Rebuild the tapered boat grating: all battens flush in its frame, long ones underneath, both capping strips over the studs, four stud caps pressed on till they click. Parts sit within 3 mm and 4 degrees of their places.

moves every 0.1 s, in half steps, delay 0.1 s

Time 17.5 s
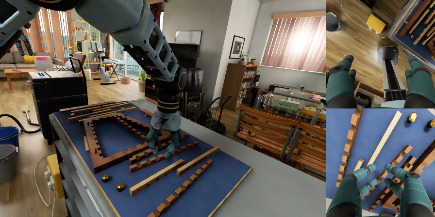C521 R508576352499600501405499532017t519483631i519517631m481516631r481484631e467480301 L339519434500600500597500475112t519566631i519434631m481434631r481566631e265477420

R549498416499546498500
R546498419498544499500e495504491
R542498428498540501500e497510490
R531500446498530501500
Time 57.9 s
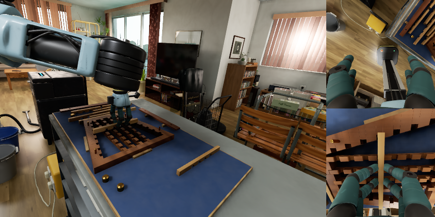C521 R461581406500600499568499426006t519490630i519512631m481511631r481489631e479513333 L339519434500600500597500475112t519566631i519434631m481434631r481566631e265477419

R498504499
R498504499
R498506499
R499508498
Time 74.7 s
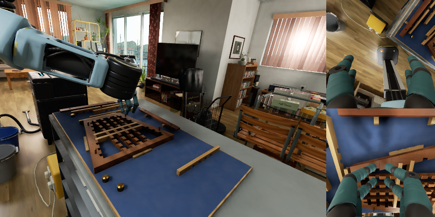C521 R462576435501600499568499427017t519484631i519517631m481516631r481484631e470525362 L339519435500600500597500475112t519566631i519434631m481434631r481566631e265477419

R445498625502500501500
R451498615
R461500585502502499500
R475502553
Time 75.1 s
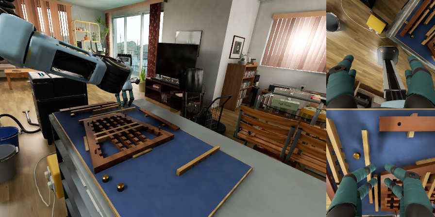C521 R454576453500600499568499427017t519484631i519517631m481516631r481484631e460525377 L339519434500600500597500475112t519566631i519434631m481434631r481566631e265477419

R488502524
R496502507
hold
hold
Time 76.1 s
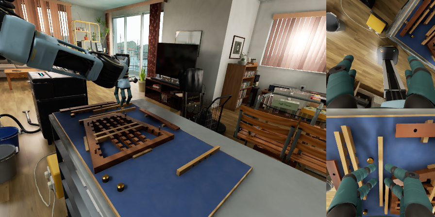C521 R451576460500600500568500426017t519484631i519517631m481516631r481484631e455524384 L339519434500600500597500475112t519566631i519434631m481434631r481566631e265477419

hold
R499504496
R501512496
R501526496
R501536496
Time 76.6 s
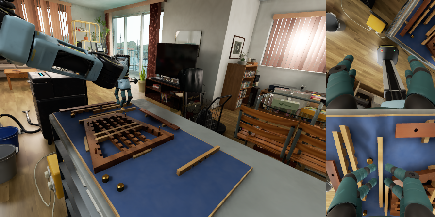C521 R451578460500600500568500426017t519484631i519517631m481516631r481484631e454524383 L339519434500600500597500475112t519566631i519434631m481434631r481566631e265477419

R501542496
R501542496
R499534496
R499526496
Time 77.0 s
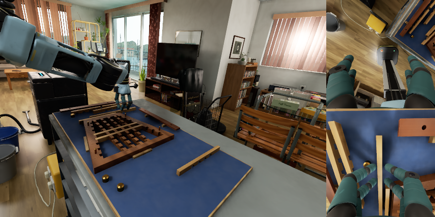C521 R451585460500600500568500426017t519484631i519517631m481516631r481484631e453527383 L339519434500600500597500475112t519566631i519434631m481434631r481566631e265477419

R499516496
hold
hold
hold
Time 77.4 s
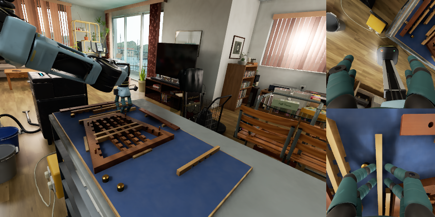C521 R451588460500600500568500426017t519484631i519517631m481516631r481484631e453527383 L339519434500600500597500475112t519566631i519434631m481434631r481566631e265477419

R499498498t500504500i500495500m500496500r500505500
hold
Rt500505500i500494500r500505500
Rt500505500i500494500m500496500r500501500
Rt500503498i500493497m500495498r500507497
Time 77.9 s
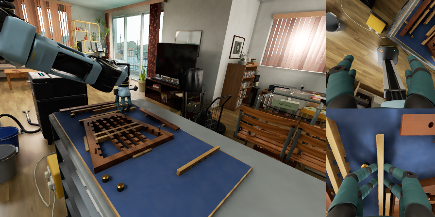C521 R451588460500600500568500426010t519487631i519513632m481513631r481487632e453527383 L339519434500600500597500475112t519566631i519434631m481434631r481566631e265477419

Rt500510495i500483492m500484493r500518492
Rt500516491i500474485m500475486r500527485
Rt500518491i500473484m500474485r500528484
R499492498
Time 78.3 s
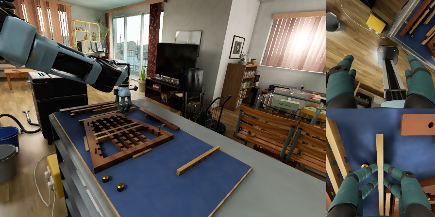C521 R451588460500600500568500426006t519488630i519511631m481511630r481489631e453527383 L339519434500600500597500475112t519566631i519434631m481434631r481566631e265477419

R499482498t500516492
R499468496
R500454494
R509446479
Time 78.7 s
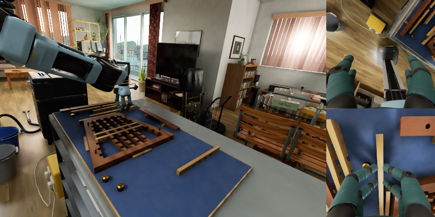C521 R451585460500600500568500426006t519489630i519511631m481511630r481489631e453527383 L339519434500600500597500475112t519566631i519434631m481434631r481566631e265477419

R521442457
R536452428
R551468399
R562484379
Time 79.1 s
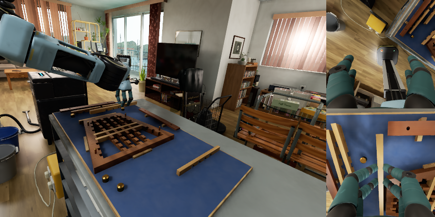C521 R455576453501600501568500426006t519489630i519511631m481511630r481489631e464525373 L339519435500600500597500475112t519566631i519434631m481434631r481566631e265477419

R568492369
R567496367
R567498367496502501500
R567498367
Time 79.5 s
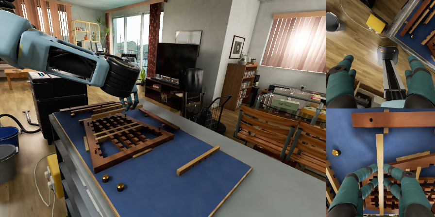C521 R465575434501600501568500426006t519489630i519511631m481511630r481489631e473523357 L339519434500600500597500475112t519566631i519434631m481434631r481566631e265477419

R567498365
R567498365
R567498367498502501500
R566498370
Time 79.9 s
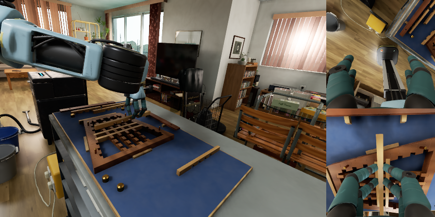C521 R477575413501600500567500426006t519489630i519511631m481511630r481489631e479513336 L339519434500600500597500475112t519566631i519434631m481434631r481566631e265477419

R563498375
R552500394
R536506426
R519516457
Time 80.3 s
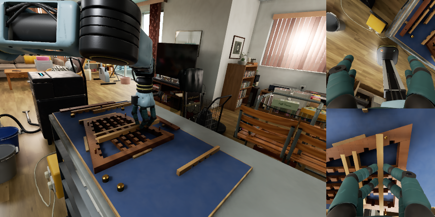C521 R488575391501600500566500425006t519489630i519510631m481511630r481489631e478495318 L339519434500600500597500475112t519566631i519434631m481434631r481566631e265477420

R509524479
R502528491
R499524496
R498518499
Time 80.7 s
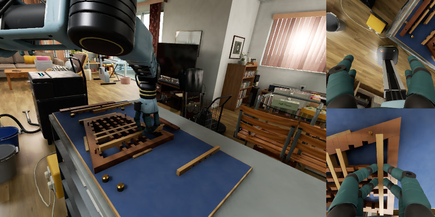C521 R490579387500600500566499425006t519489630i519510631m481511630r481489631e478494317 L339519434500600500597500475112t519566631i519434631m481434631r481566631e265477420

hold
hold
hold
hold
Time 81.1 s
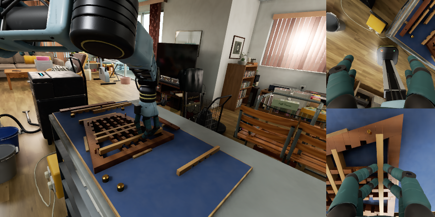C521 R490581387501600500566499425006t519489630i519510631m481511630r481489631e478495318 L339519434500600500597500475112t519566631i519434631m481434631r481566631e265477420

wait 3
R496496499
hold
hold
R498498499
hold
hold
R497500497
R497502497
R497504497500498500500
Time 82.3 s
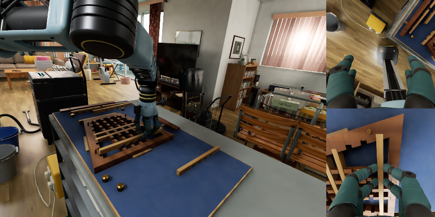C521 R490581387501600500566499425006t519489630i519510631m481511630r481489631e478495318 L339519434500600500597500475112t519566631i519434631m481434631r481566631e265477420

hold
R498504499
R498504499
R498506499
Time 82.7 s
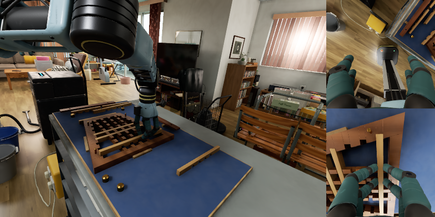C521 R490582387501600500567499426006t519489630i519510631m481511630r481489631e478495318 L339519434500600500597500475112t519566631i519434631m481434631r481566631e265477420

R498508499
R498508499
R498510499
R498510499
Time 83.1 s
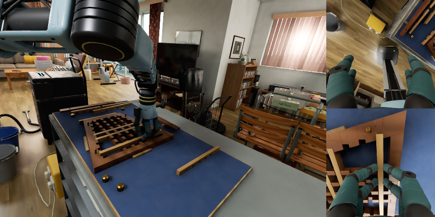C521 R490584387500600500567499426006t519489630i519511631m481511630r481489631e478496318 L339519434500600500597500475112t519566631i519434631m481434631r481566631e265477420

R498510499
R498508499
R498508499
R498506499
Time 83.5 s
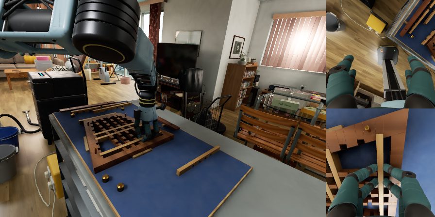C521 R490586387500600500567499426006t519489630i519510631m481511630r481489631e478497319 L339519434500600500597500475112t519566631i519434631m481434631r481566631e265477420

hold
hold
hold
Rt500512495i500480489m500480490r500521489
R498500499t500504498i500493497m500493497r500507497
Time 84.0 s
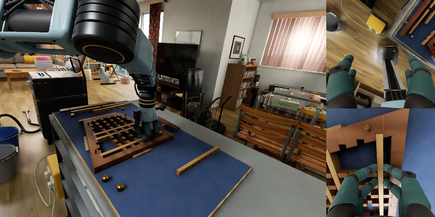C521 R490586387501600500567499426005t519489630i519510631m481511630r481489631e478497319 L339519434500600500597500475112t519566631i519434631m481434631r481566631e265477420

Rt500499500i500501500m500501500r500499500
Rt500498500i500503500m500503500r500498500
R499498498
R499496498
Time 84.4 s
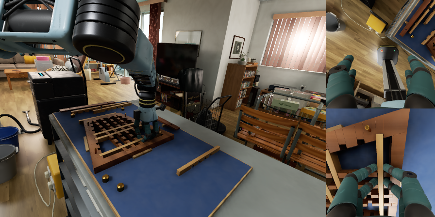C521 R490586387501600500567499426009t519486630i519511630m481512630r481487631e478497319 L339519434500600500597500475112t519566631i519434631m481434631r481566631e265477420

R499488498
R499478498t500499500i500503501m500503501r500499500
R496464499
R488454501i500502500m500501500r500498500
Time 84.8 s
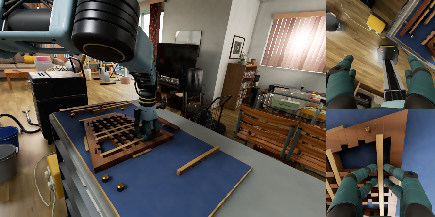C521 R490584387501600500567499426012t519485630i519514631m481514630r481486631e478496319 L339519434500600500597500475112t519566631i519434631m481434631r481566631e265477420

R463452508i500502500m500501500
R434458518t500499500i500502500
R404472529t500499501m500501501r500499500
R381484535t500499501
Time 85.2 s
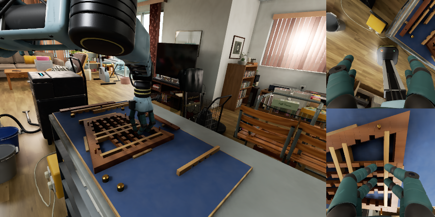C521 R484577389501600500567499426015t519485630i519516631m481515630r481484631e478494317 L339519434500600500597500475112t519566631i519434631m481434631r481566631e265477420

R369494538
R364496540m500501500
R364498542
R364498542
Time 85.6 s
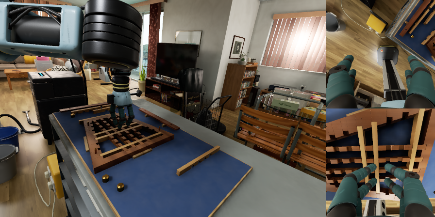C521 R459576396501600499567499426016t519484631i519516631m481516631r481484631e479504325 L339519434500600500597500475112t519566631i519434631m481434631r481566631e265477420

R362498542e496590584
R362498540501498502500e486592593
R362498540
R362498540
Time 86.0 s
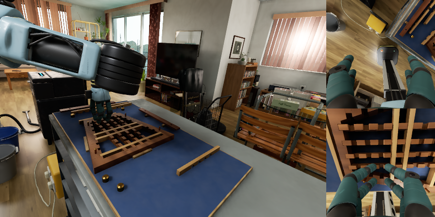C521 R439575402501600499567499426016t519484631i519516631m481517631r481484631e479515335 L339519434500600500597500475112t519566631i519434631m481434631r481566631e265477420

R362498540
R364498540
R371498538
R383500534e436536599
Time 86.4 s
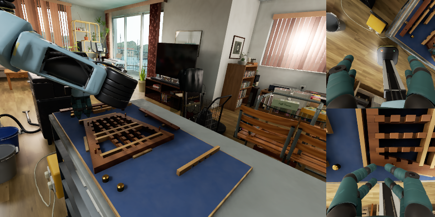C521 R416576409500600499567499426016t519484631i519516631m481517631r481484631e471530354 L339519434500600500597500475112t519566631i519434631m481434631r481566631e265477420

R413502524e454514573
R444504514502500501500e473500547
hold
R490502501
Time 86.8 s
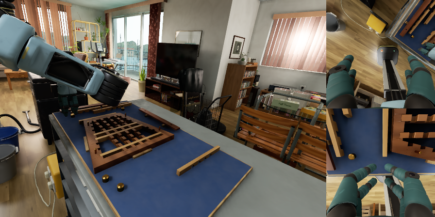C521 R402576413501600499568499426016t519484631i519516631m481517631r481484631e462534368 L339519435500600500597500475112t519566631i519434631m481434631r481566631e265477420

hold
hold
hold
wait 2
R501500498
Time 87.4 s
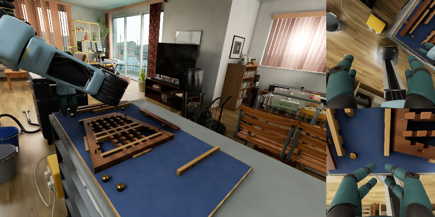C521 R402576414500600500567500426016t519484631i519516631m481517631r481484631e462534369 L339519434500600500597500475112t519566631i519434631m481434631r481566631e265477419

R503500497
hold
hold
hold
R499506498
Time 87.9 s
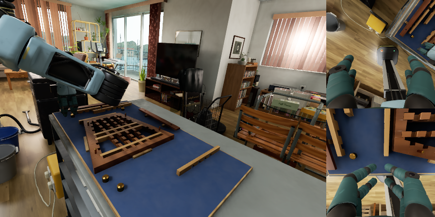C521 R402576414500600500568500426016t519484631i519516631m481517631r481484631e462534368 L339519434500600500597500475112t519566631i519434631m481434631r481566631e265477419

R499514498
R499528498
R499538498
R499544498
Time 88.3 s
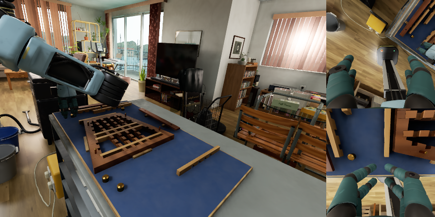C521 R402580414500600500567500426016t519484631i519516631m481517631r481484631e462535367 L339519434500600500597500475112t519566631i519434631m481434631r481566631e265477419

R499544498
R499538498
R501530498
R502518499
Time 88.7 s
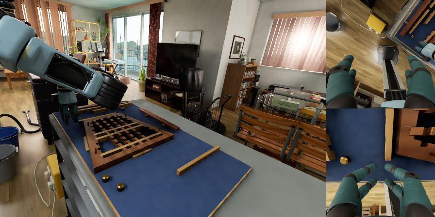C521 R402587414500600500568500426016t519484631i519516631m481517631r481484631e461537366 L339519434500600500597500475112t519566631i519434631m481434631r481566631e265477419

R507508504
R516502514
R527498524
R538498533
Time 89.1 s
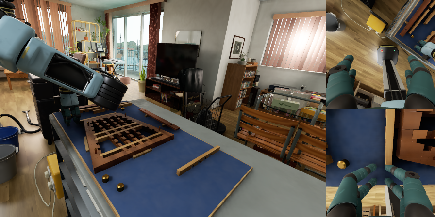C521 R404588415500600500568500426016t519484631i519516631m481517631r481484631e462537366 L339519434500600500597500475112t519566631i519434631m481434631r481566631e265477419

R544498538
R547498541
R547498541
R547498541
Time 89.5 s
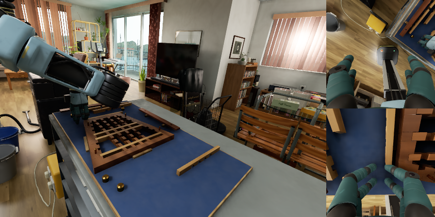C521 R411588422500600500567500426016t519484631i519516631m481517631r481484631e463535366 L339519434500600500597500475112t519566631i519434631m481434631r481566631e265477419

R547498541
R549498541
R547500541
R544498538
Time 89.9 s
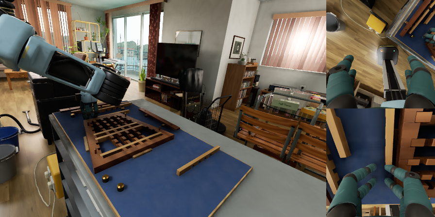C521 R420588430500600499568500426016t519484631i519516631m481517631r481484631e463533367 L339519434500600500597500475112t519566631i519434631m481434631r481566631e265477419

R541498534
R530498525
R519500516
hold
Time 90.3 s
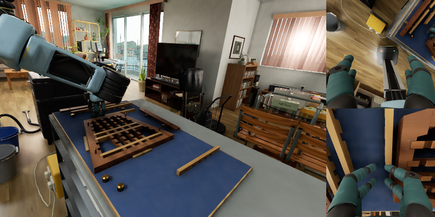C521 R425588435500600500568500426016t519484631i519516631m481517631r481484631e463532368 L339519434500600500597500475112t519566631i519434631m481434631r481566631e265477419

hold
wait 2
R499496496
R496492495
R496484495
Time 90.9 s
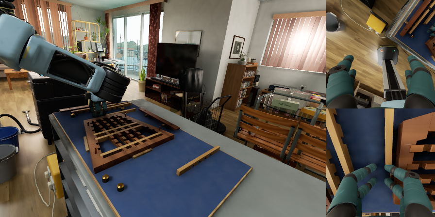C521 R426588435500600500567500426016t519484631i519516631m481517631r481484631e463532368 L339519434500600500597500475112t519566631i519434631m481434631r481566631e265477419

R497476497
R502462499
R510450506
R533446522
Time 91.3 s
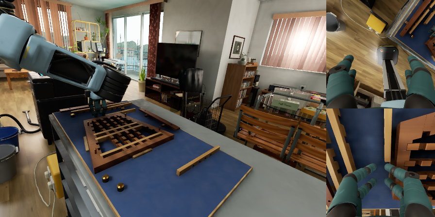C521 R425585435500600500567500426016t519484631i519516631m481517631r481484631e464531369 L339519434500600500597500475112t519566631i519434631m481434631r481566631e265477419

R559450542
R585464560
R603478571
R608488576
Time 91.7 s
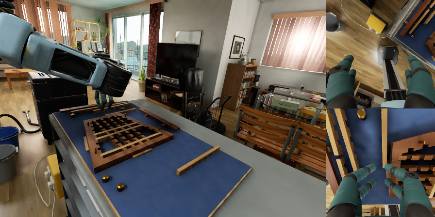C521 R434577441500600500568500426016t519484631i519516631m481517631r481484631e464527371 L339519434500600500597500475112t519566631i519434631m481434631r481566631e265477419

R603494571
R576500552
R548504532
R525504514
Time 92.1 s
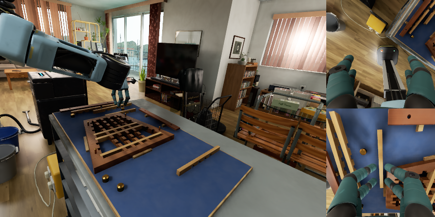C521 R452576454499600499567500426016t519484631i519516631m481517631r481484631e460523378 L339519435500600500597500475112t519566631i519434631m481434631r481566631e265477419

hold
hold
hold
hold
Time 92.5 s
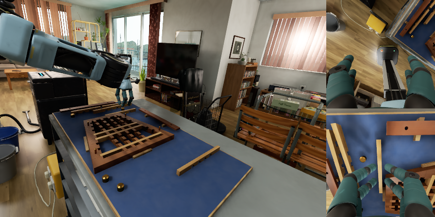C521 R454576456500600500568500426016t519484631i519516631m481517631r481484631e460522379 L339519434500600500597500475112t519566631i519434631m481434631r481566631e265477419

R498506499500498500500
R496514501
R496526501500496500500
R496536501
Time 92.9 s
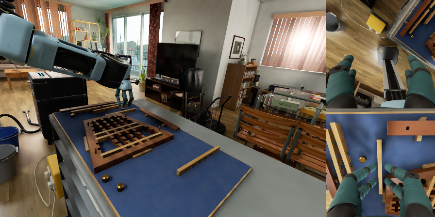C521 R453578456500600500568500427016t519484631i519516631m481517631r481484631e459523379 L339519434500600500597500475112t519566631i519434631m481434631r481566631e265477419

R496542499
R497544497
R497538497
R499528498
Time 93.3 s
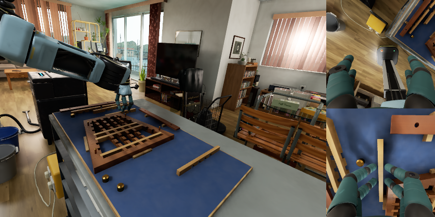C521 R453586456500600500569500428016t519484631i519516631m481517631r481484631e458525380 L339519434500600500597500475112t519566631i519434631m481434631r481566631e265477419

R499516498
hold
hold
hold
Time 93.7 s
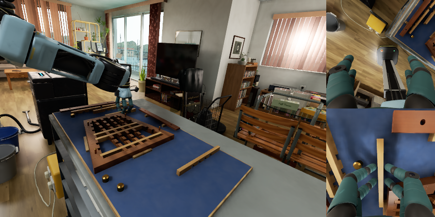C521 R453588456500600500569500428016t519484631i519516631m481517631r481484631e457526380 L339519434500600500597500475112t519566631i519434631m481434631r481566631e265477419

Rt500505500i500496500m500496500r500505500
hold
Rt500505500i500496500m500495500r500505500
Rt500501500i500496500m500495500r500505500
Rt500504498i500495498m500495498r500506498
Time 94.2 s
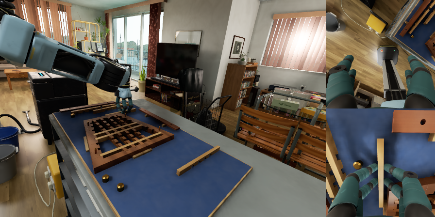C521 R453588456500600500569500428009t519488632i519513631m481513631r481488632e457526380 L339519434500600500597500475112t519566631i519434631m481434631r481566631e265477419

Rt500511495i500484493m500485493r500516492
Rt500518491i500475486m500475486r500525485
Rt500519491i500473485m500473485r500527484
Rt500517491
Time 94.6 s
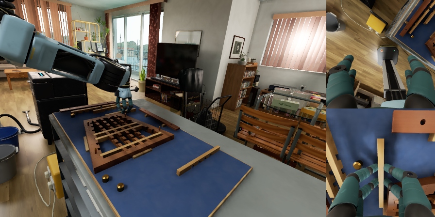C521 R453588456500600500569500428006t519490630i519512631m481512631r481490630e457526380 L339519434500600500597500475112t519566631i519434631m481434631r481566631e265477419

R499488498
R499476498
R499460496i500473485
R499448490
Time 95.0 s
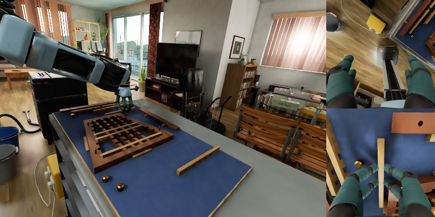C521 R453585456500600500569500428006t519490630i519512631m481512631r481490630e458525379 L339519434500600500597500475112t519566631i519434631m481434631r481566631e265477419

R499442467
R501444437
R504458401499502498500
R505474376
